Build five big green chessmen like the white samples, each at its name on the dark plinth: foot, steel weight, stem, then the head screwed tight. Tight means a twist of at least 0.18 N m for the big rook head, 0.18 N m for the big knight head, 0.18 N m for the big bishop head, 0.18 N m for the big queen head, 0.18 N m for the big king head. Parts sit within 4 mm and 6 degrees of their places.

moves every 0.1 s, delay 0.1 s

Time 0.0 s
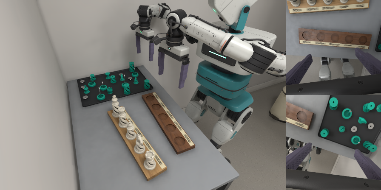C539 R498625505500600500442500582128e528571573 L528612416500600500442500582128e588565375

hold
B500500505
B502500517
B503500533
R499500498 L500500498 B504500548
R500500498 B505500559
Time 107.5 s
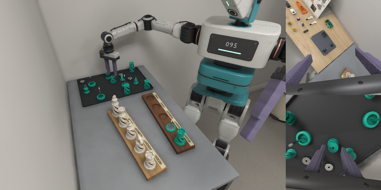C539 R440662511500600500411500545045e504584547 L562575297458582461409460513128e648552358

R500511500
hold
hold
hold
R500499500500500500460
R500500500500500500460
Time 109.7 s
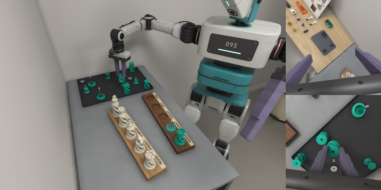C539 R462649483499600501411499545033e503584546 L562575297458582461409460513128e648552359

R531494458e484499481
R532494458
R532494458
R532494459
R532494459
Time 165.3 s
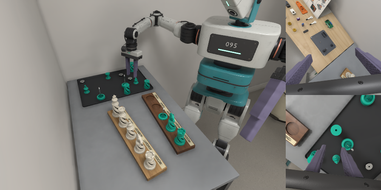C539 R475651492496600493418501558045e519580559 L562575297458582461409460513128e648552359

R473502547503501499500e509499505
R473502548503501499500e505500503
R474502548503501499500
R474503547503501499500
R477509541503501499500
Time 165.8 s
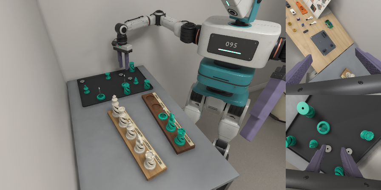C539 R460652518499600497419501559045e523580561 L562575297458582461409460513128e648551359

R482519529
R489526518
R495528508
R498523501
R499512499
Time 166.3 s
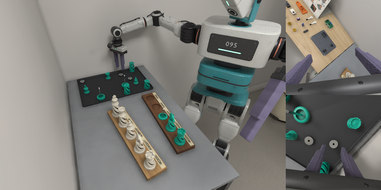C539 R452662532501600499420501560045e520581559 L562575297458582461409460513128e648551359

R500503500
hold
hold
R501511500e499506500
R501521500
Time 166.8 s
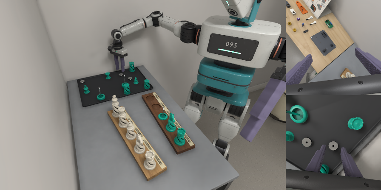C539 R452665532500600500420500560045e520581559 L562575297458582461409460513128e648551359

R499523500
R500518500
R500510499
R500503500
hold
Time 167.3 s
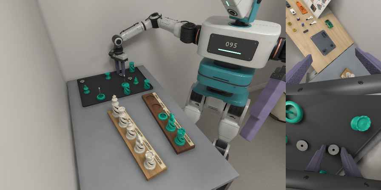C539 R452675532500600500420500560045e518583558 L562575297458582461409460513128e648551359

hold
R500500500500500500460
R500500500500500500460
R500500500500500500460
R500500500500500500466
R501498498
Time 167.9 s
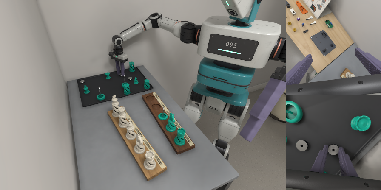C539 R452675532500600500420500560031e518583558 L562575297458582461409460513128e648551359

R507488488
R514478477
R520479466
R524486459500500500500
R526491457e500500500
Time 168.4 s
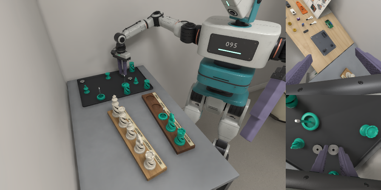C539 R459667521499600500420499560031e520581559 L562575297458582461409460513128e648551359

R526491456e495503497
R525490455e491503495
R526491455
R527491456
R527491456
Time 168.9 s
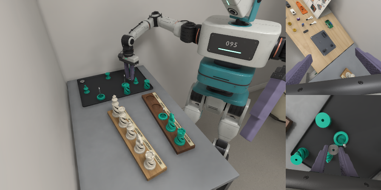C539 R474662496499600501420499560031e517581557 L562575297458582461409460513128e648551358

R526491456
R526491457e476504479
R525490456e473508477
R526490456
R526490456
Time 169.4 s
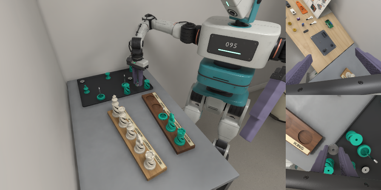C539 R488657472499600500420499560031e505583547 L562575297458582461409460513128e648552359

R526491456
R526491456
R526491456
R526490456
R526490456
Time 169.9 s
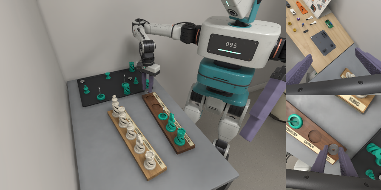C539 R503652448499600501420499560031e489584524 L562575297458582461409460513128e648552359

R526490456e485498446
R526491456e489496445
R525491456e496495445
R524493458
R520503467
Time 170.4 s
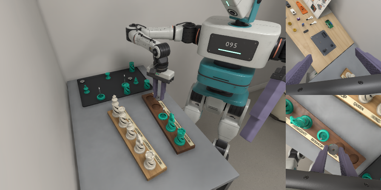C539 R518647424499600501420499560031e483583493 L562575297458582461409460513128e648552359

R513513478
R506511490
hold
R500500500
hold
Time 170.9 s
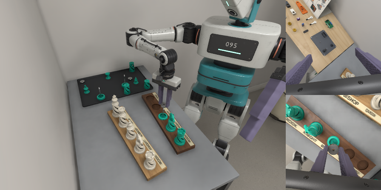C539 R523650416500600500420500560031e484584480 L562575297458582461409460513128e648552359

R500501500
R500504500
R500507500
R499508500
R500510500
R500515500
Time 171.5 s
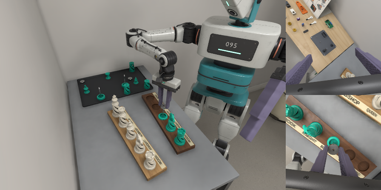C539 R523653416500600500420500560031e484585480 L562575297458582461409460513128e648552359

R500521500
R500526501
R500528500
R500524500
R500518500e500503500
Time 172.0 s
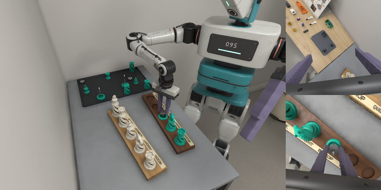C539 R523665416500600500420500560031e484591480 L562575297458582461409460513128e648552359

R500510500
hold
hold
hold
R500500500500500500517
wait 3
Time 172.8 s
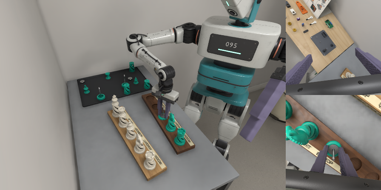C539 R523670416500600500420500560031e484592479 L562575297458582461409460513128e648552359

hold
hold
R500490500
R500472500
R499460502
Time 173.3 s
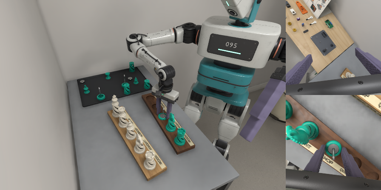C539 R523668416500600500420500560048e484591480 L562575297458582461409460513128e648552359

R496458505
R492466511500496500500
R487480517499490500500
R481491524498485501500
R476497531497482501500
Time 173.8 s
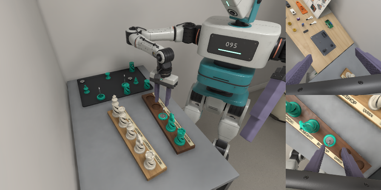C539 R519650421499600499416500554048e483584487 L562575297458582461409460513128e648552359

R474500535497481501500
R475502538497481502500
R477501540497481502500
R481500542497480501500
R486501543497480501500
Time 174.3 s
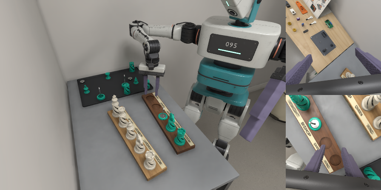C539 R506649440499600491402500521048e487584518 L562575297458582461409460513128e648552359

R490501544497481501500
R494501546498481500500e539498553
R499501548498481499500e545500550
R502500549497481499500e553501548
R503500551497482500500e557502541
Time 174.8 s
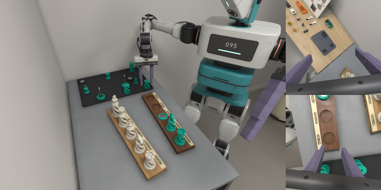C539 R501650465503599485401501484048e507583550 L562575297458582461409460513128e648552359

R504501548498482500500e554502531
R503502540498482499500e544503521
R502508531498486499500
R501519522
R500520514
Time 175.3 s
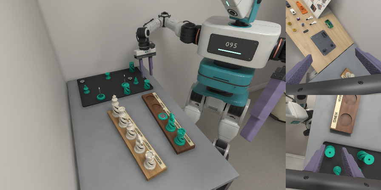C539 R502651488510598481411500454048e534584566 L562575297458582461409460513128e648552359

R500510506
hold
hold
R499511500
R499521500
